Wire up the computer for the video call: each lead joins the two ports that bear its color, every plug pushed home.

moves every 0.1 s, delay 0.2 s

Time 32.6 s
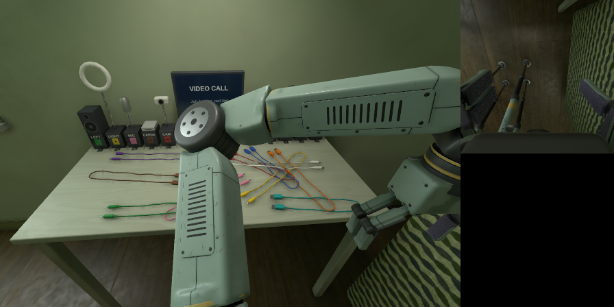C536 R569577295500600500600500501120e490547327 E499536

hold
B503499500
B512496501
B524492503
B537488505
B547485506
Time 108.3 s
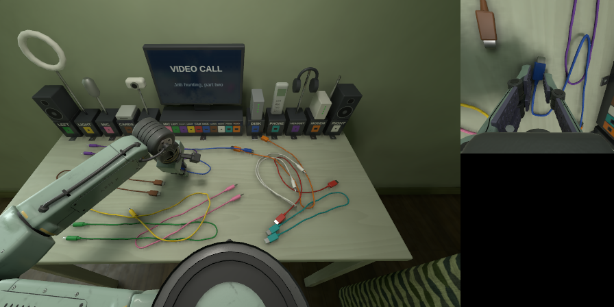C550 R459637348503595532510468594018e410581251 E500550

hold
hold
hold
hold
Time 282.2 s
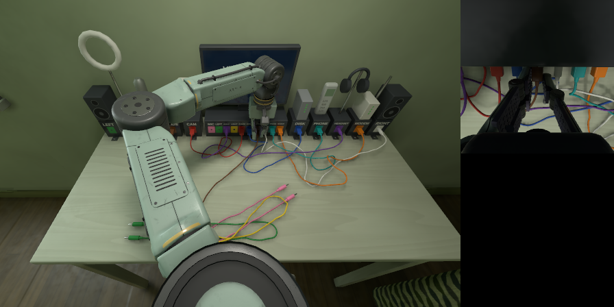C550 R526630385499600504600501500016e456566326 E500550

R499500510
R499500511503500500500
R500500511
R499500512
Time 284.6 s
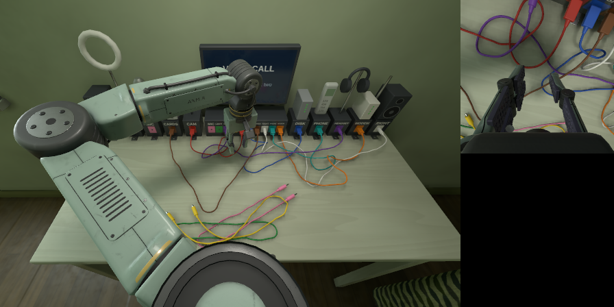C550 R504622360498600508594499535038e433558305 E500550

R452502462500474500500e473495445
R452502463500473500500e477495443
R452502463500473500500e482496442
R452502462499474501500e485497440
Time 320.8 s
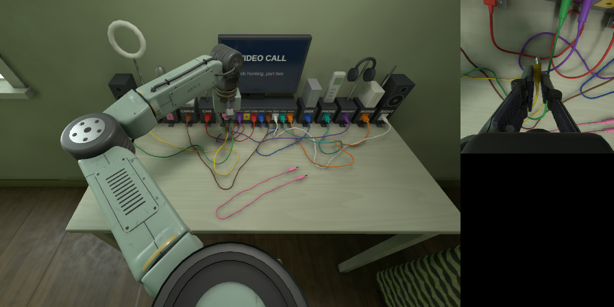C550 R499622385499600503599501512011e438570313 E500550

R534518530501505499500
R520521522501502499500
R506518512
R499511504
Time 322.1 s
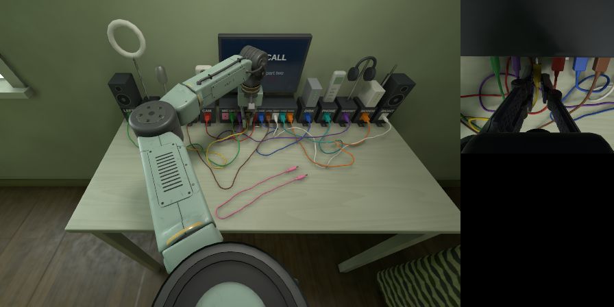C550 R517630402500600504600500500010e461574329 E500550

R500500506501500500500
R500500506
R500500506502499500500
R500500507
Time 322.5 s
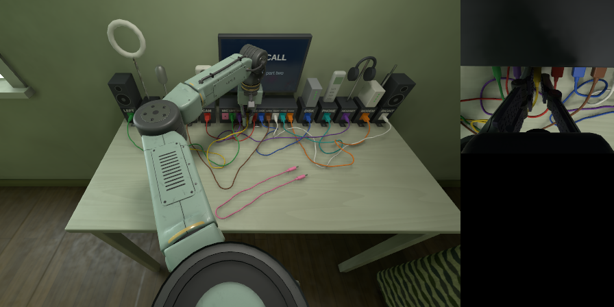C550 R517630404500600504600500500010e463574329 E500550

R500500508502500500500
R500500509
R500500509
R500500511
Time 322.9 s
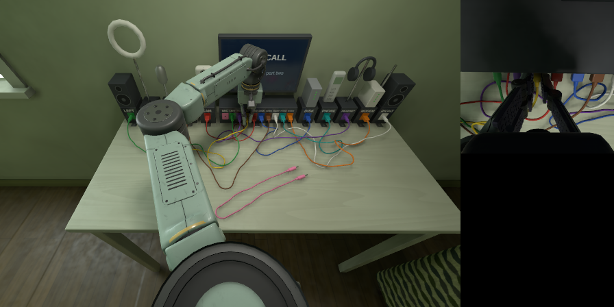C550 R517630406500600505600500501010e464574330 E500550

R499500512503500500500
R500501500501500500500
R500500499502500500500
hold
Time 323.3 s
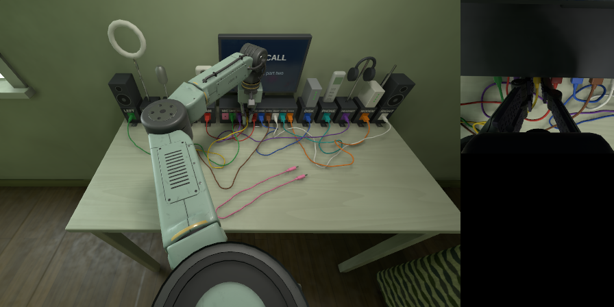C550 R517630407499600503600501501011e466574331 E500550

hold
hold
hold
R500499500502500500510
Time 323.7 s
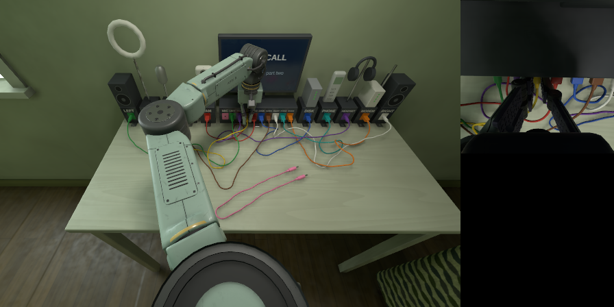C550 R517630406499600505600501501010e465574330 E500550

R500498500502500499506
R499492498
R500486493500501500524
R503481480500505500500
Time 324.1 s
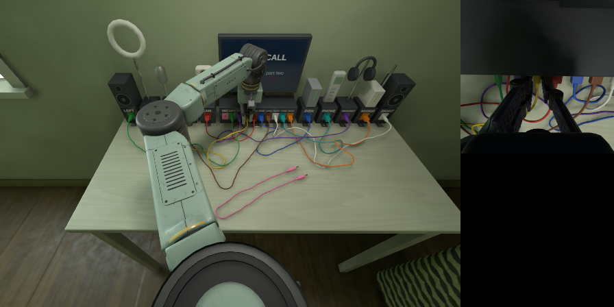C550 R517629406500600507600500501016e464574330 E500550

R507481466500510500500e481488490
R517487458500518501500
R527495455500525501500
R533501458499530500500
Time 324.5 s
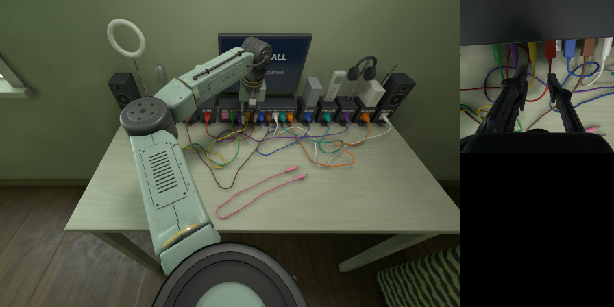C550 R519621396500600507600500491035e458570327 E500550

R534503459499533500500e501502501
R534503461499534501500
R533502461499534501500
R534503460499534500500
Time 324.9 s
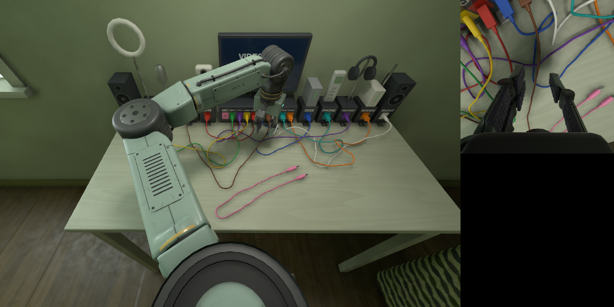C550 R533621378503600507586501449038e455571325 E500550

R534503461499532500500e511502506
R533502462500527500500
R532502464500523500500
R524502473499514500500
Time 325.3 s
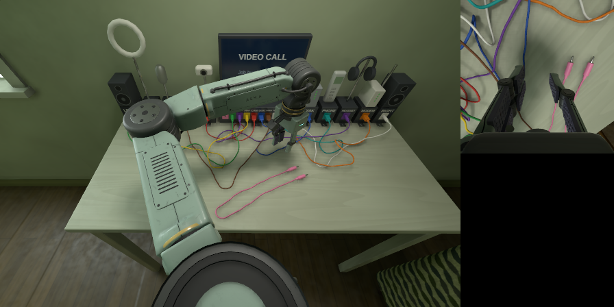C550 R547623362504600505552502415038e459572328 E500550

R515501483499507500500
R507500492
R502500497
hold
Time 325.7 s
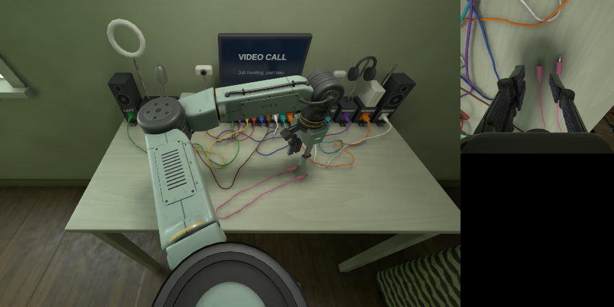C550 R556623351505600504535502406038e465573330 E500550

hold
R497505499499499499485
R493512498498499499500
R489521496499497499500e489509495
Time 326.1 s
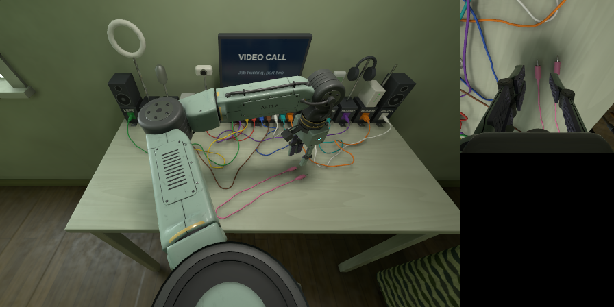C550 R556623351505600504536502407038e465573331 E500550

R489527495500496500500e487510495
R492526497
R496521498
R499513500
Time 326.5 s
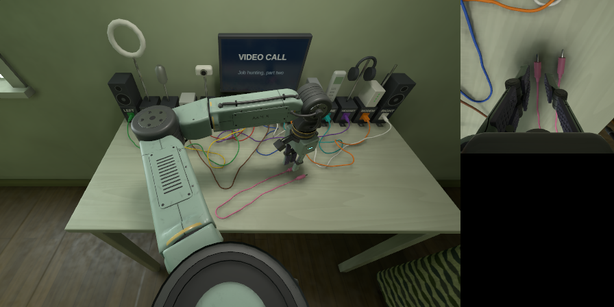C550 R552633349506600503539500408023e461577329 E500550

R500508500500500500486
hold
hold
R500502500
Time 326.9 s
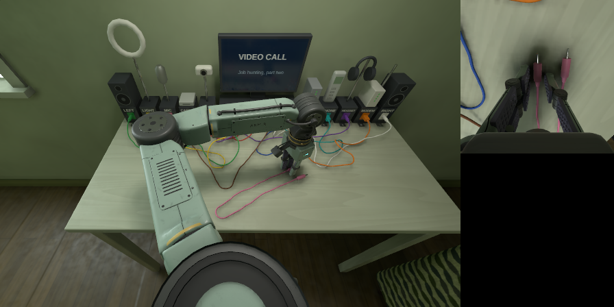C550 R552637349506600503539500408023e460580328 E500550

hold
hold
hold
hold
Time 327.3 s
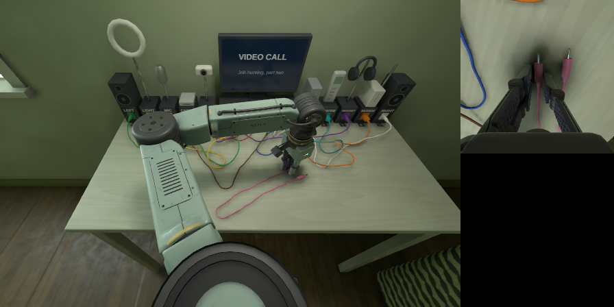C550 R552638349505600503539501408013e460580328 E500550

hold
R501501499499500500497
R501500499499500500497
R500493499499500500497
R499484500500499499497
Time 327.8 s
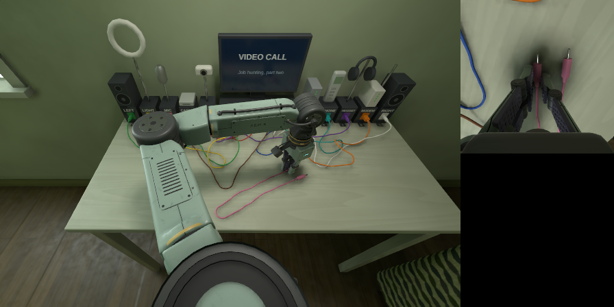C550 R552638349506600503539500408011e460580328 E500550

R494468503500497499497
R487457506500494500497e491476495
R473454512500491501497e483473490
R461460516500488500500e475479484
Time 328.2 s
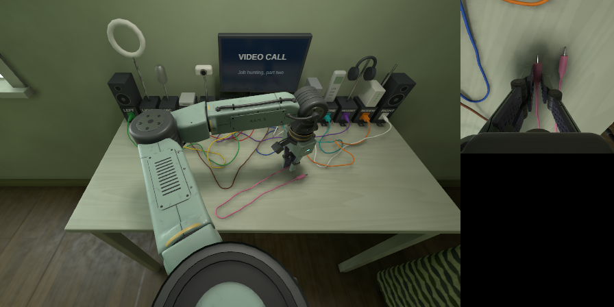C550 R551631349506600502541500409011e459578328 E500550

R452466520499486500500e470485480
R447472522499484500500e470489478
R446478523500483500500e471492477
R445484522500483501500e475492478
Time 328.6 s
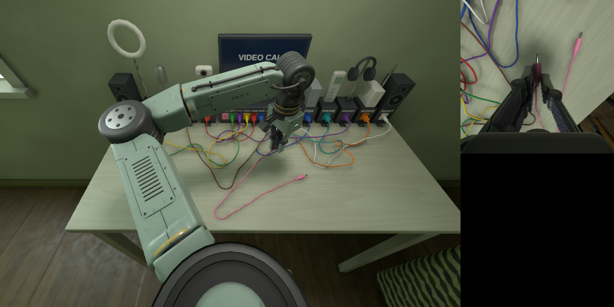C550 R536614356506600503556500417011e449569322 E500550

R444490523500482501500e477494478
R443495524500481501500e479498479
R443500524500481500500e481503481
R442505524500481500500e483503482
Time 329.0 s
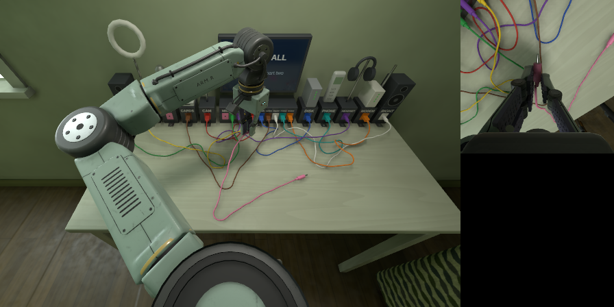C550 R512606366505600504575499434011e438566312 E500550

R443509523500481501500e486503484
R443511524500481501500e489504487
R444513524500482501500e491505489
R444514523501483501500e493506492
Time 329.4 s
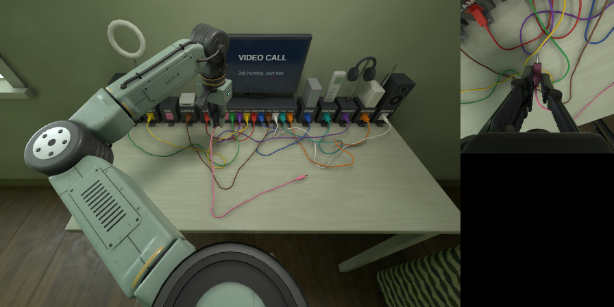C550 R488608376503600505591499458011e430567304 E500550

R444515523501484501500e496506496
R444516524500485500500e499505499
R443517524500487500500
R447518524501489501500
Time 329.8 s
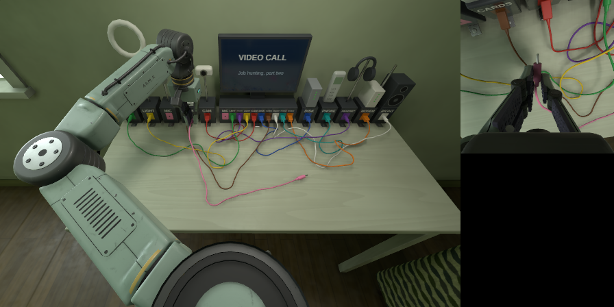C550 R464613386502600505598499482011e428570301 E500550

R455523523501493501500
R466528521501496501500
R481527516
R495520510e505506506
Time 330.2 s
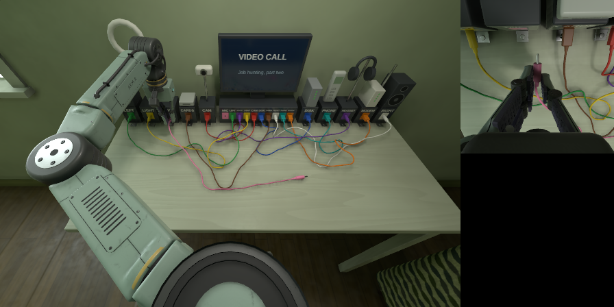C550 R441621396501600505600499498011e429573303 E500550

R501510505
R502503501
hold
hold
